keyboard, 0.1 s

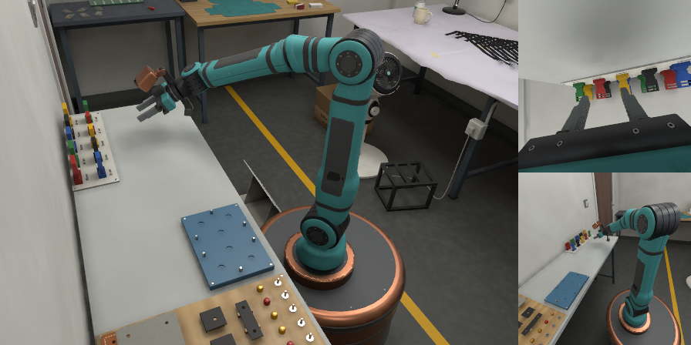R -372 701 1238, -84 50 -19, 26 6 -96, 56. Base. Camera 1632, 2 60 80, 100 -4 0

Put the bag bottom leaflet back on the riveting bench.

> d21 w19 i2 e3 l2
